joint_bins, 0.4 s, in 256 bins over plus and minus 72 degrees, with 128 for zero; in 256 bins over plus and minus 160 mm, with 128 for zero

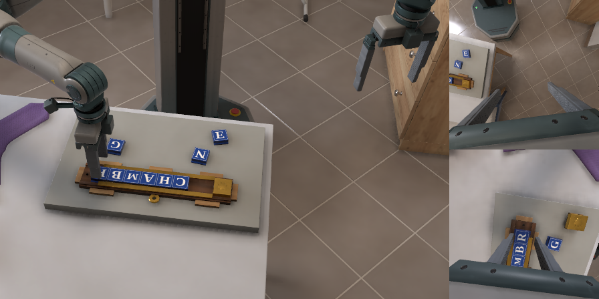R joints 73 59 -77 101 81 -89 -29, 590 -400 76, 0 0 -100, -93 36 0, 57. L joints 108 34 -95 76 -77 99 -138, 699 256 319, 0 0 -100, 0 100 0, 128. Torso joints 675. Base. Camera 1513 -417 1133, -63 23 -74, 28 96 6

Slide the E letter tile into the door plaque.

131 116 125 141 127 125 146 113 128 128 128 128 128 128 128 255 127 128 128 128
